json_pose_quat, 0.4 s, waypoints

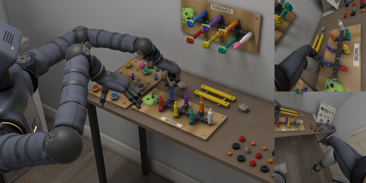R 433 -88 324, 0 0 -100, 100 0 0, 96, tips 15 -12 123, 21 106 124, 4 106 125, -13 107 122, -28 104 102. L 639 300 94, 0 0 -100, -100 0 0, 0, tips 15 -38 124, 16 -55 125, 6 -44 71, -10 -40 63, -21 -39 57. Base. Camera 485 -1261 1205, 1 81 -58, 100 -5 -7
{"right": {"position": [0.433, -0.088, 0.324], "rotation": [0.000, -0.707, -0.707, 0.000], "gripper": 0.096, "thumb": [0.015, -0.012, 0.123], "index": [0.021, 0.106, 0.124], "middle": [0.004, 0.106, 0.125], "ring": [-0.013, 0.107, 0.122], "little": [-0.028, 0.104, 0.102]}, "left": {"position": [0.639, 0.300, 0.094], "rotation": [0.002, 0.707, -0.707, 0.000], "gripper": 0.000, "thumb": [0.015, -0.038, 0.124], "index": [0.016, -0.055, 0.125], "middle": [0.006, -0.044, 0.071], "ring": [-0.010, -0.040, 0.063], "little": [-0.021, -0.039, 0.057]}, "base": [0.000, 0.000, 0.000]}

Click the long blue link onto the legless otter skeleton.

{"left": {"position": [0.637, 0.303, 0.073], "rotation": [0.008, 0.707, -0.707, -0.008], "thumb": [0.017, -0.054, 0.118], "index": [0.019, -0.039, 0.119], "middle": [0.006, -0.044, 0.066], "ring": [-0.010, -0.041, 0.058], "little": [-0.021, -0.040, 0.053]}}
